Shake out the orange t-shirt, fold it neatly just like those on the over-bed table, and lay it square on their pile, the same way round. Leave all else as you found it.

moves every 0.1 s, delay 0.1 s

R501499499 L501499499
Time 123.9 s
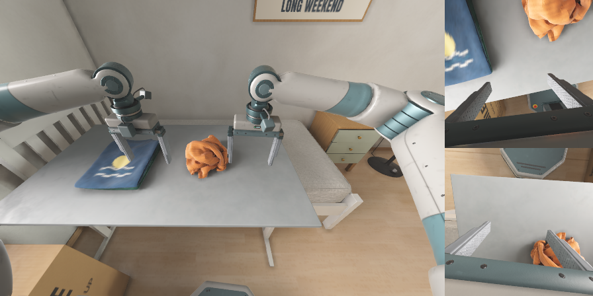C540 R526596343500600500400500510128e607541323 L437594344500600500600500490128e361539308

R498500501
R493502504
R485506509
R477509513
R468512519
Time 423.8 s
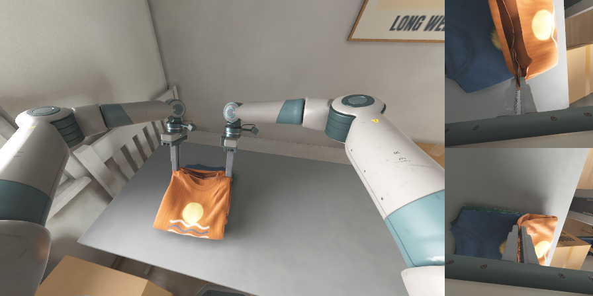C540 R508629356492593463484463409006e582547331 L449630365492592463475462411007e391554333

R505515516499500500500 L504514515
R505514516 L504514515500500500500
R505515515499500500500 L504514516499500501500
R505515516e485513503 L505514516
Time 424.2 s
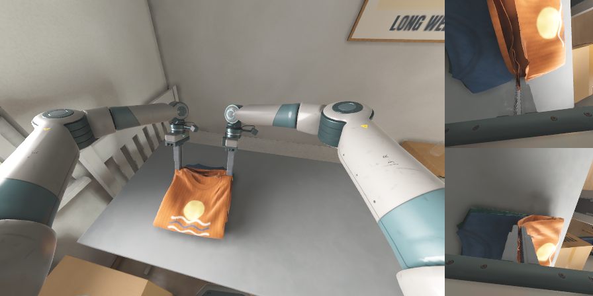C540 R509634360492592462484461409006e579552332 L450634370492592462475461411007e396557335

R505515516499500500500 L505514516
R505515516 L505514515499500500500
R504514514 L504513513
R504511512500500500500 L504511511
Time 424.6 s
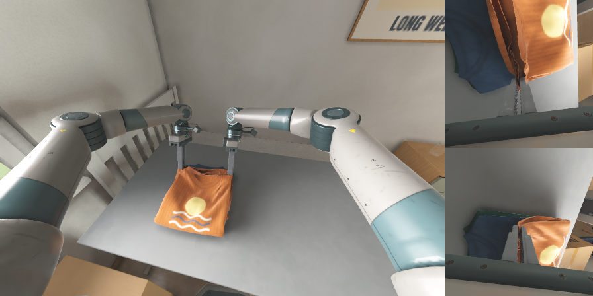C540 R511640366492592461484460410006e575556333 L451640375492591460476460412007e402561338

R503508509 L503508509
R502506506 L502506506500500501500
R502504503500500500500 L502503503
L501501501
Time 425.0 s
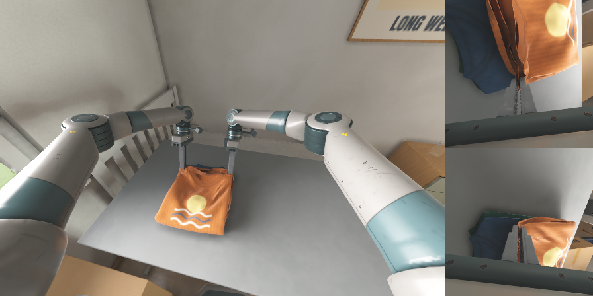C540 R511642368492592461484460410006e572558333 L452642377491591460476459412007e405562339

R502500500
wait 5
L500498499
hold
hold
hold
hold
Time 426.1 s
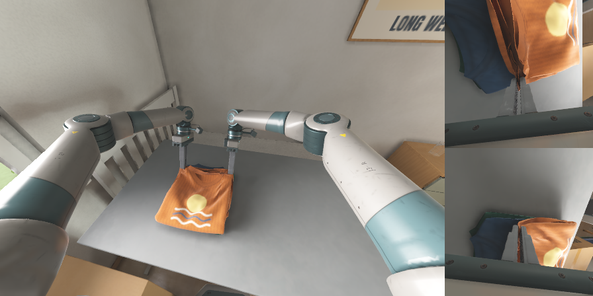C540 R511642369492592461484460410006e572559333 L451642378491591460476459412007e405562339

R501501501 L501501502
R502503504 L501503505
R503507508499500501500 L502506509499500500500
R504510512 L503509512
R505512514 L504511513
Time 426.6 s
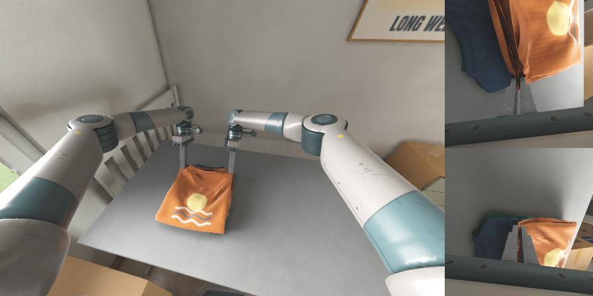C540 R512644371491591460484459410006e570561333 L452644380491591459476459412007e409564340

R505513514499500500500 L503513514
R505514513 L503514514499500501500
R504515512499500500500 L503514513
R504516511 L504515513
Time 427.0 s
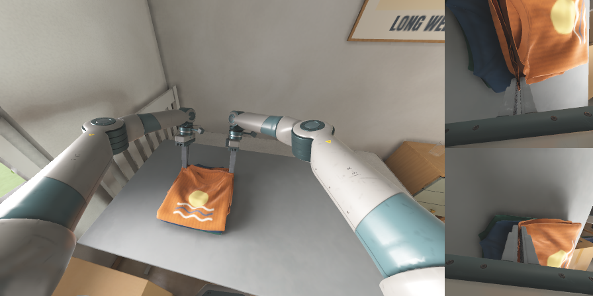C540 R513648376491591458484457411006e563566333 L453648385491590458476457413007e416567342

R504515511499500500500 L503515512499501500500
R504514509 L503514509
R503510506 L502510507
R502507502 L501506504500500501500
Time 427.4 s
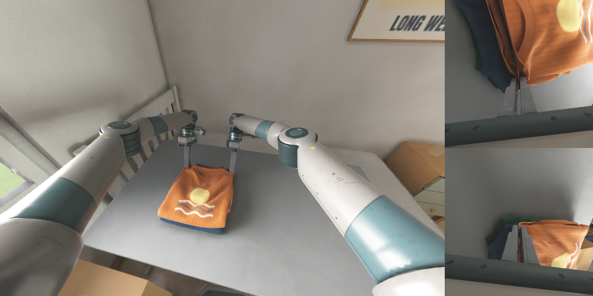C540 R514653379490590457484456411006e554571332 L453653389491590457475456414007e423571342

hold
hold
L501500498501500500500
hold
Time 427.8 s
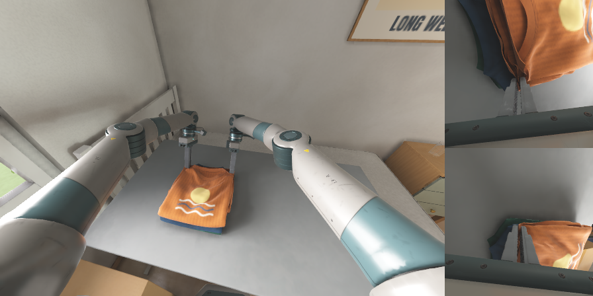C540 R514654380491590457485456411007e552572332 L453654389490590457476456414008e425572343

hold
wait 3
L500499499
R501498497
hold
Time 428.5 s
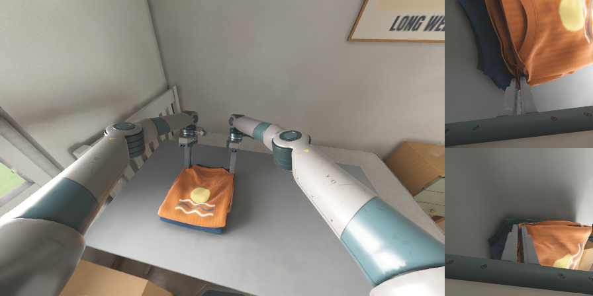C540 R514654380491590457484456411007e552572332 L453654389491590457476456413008e425572343

hold
R501499497
hold
hold
R502498498500500500506 L501498499500500500504
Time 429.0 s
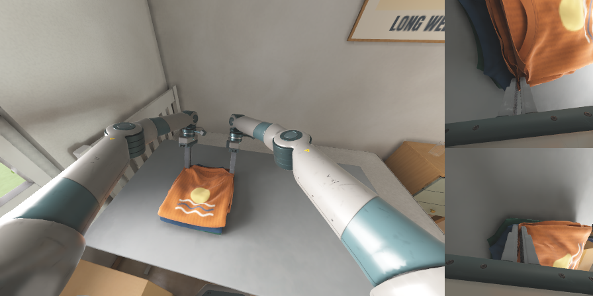C540 R514654380491590457484456411007e553572332 L453654389491590457476456413008e425572343

R502497499501500500510 L501497500501500500508
L501496501
R501496499502500500508 L501496501502500500508
R501495499502500500500 L501496501502500500500
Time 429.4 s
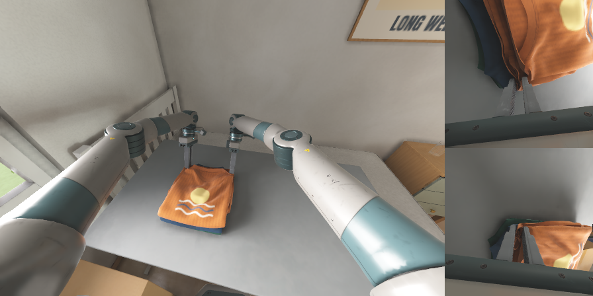C540 R514654380491590458484457411025e553572332 L454653390491590458476457413024e425571343

R502495500502500500508 L501496501502500500508e504496501
R502496501502500500500 L501496501502500500500
R502496500 L501495501
hold
